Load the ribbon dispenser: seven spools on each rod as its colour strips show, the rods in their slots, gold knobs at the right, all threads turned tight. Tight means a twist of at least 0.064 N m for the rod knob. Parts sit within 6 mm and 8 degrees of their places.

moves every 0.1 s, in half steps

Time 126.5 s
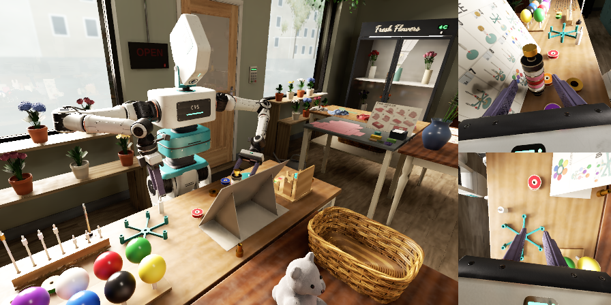C522 R433634464515599504558495418040e349567477 L520655532457552426413500550084e559584647

R396502463503526500500
R393504469503528500500
R391504475503530500500
R390502479503532500500e459562579
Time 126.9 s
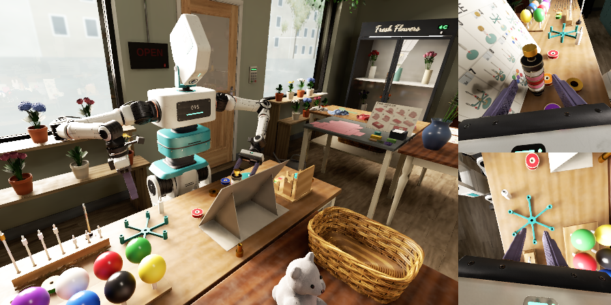C522 R410634457518598503539496408040e335582494 L520655532457552426413500550084e559584647

R390502479503532500500e469554574
R391504481503532500500e475534567
R388504481506534500500e473508567
R388502481504534498500e476490559
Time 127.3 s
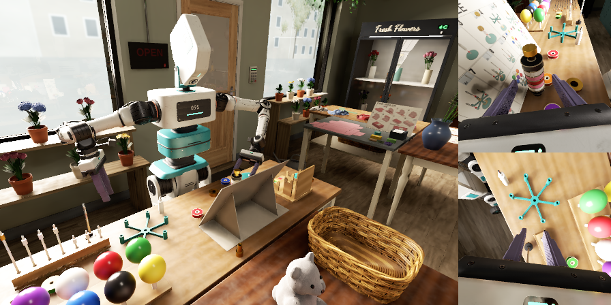C522 R386635454521598501515498401040e328590510 L520655532457552426413500550084e560584647

R393502482503532500500e479484554
R414506485501524501500e485482538
R441508488501516501500e491486522
R470506492501510501500
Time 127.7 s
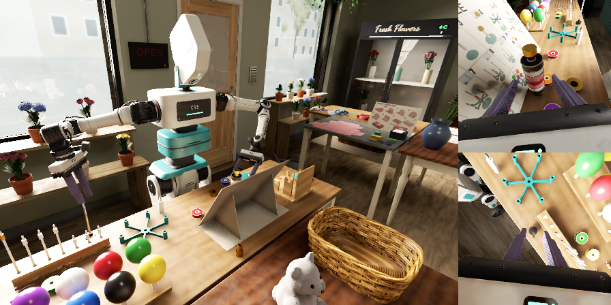C522 R367637451522597499496500400040e325587519 L520655532457552426413500550084e560584647

R490502496
hold
hold
L492508488500502500500
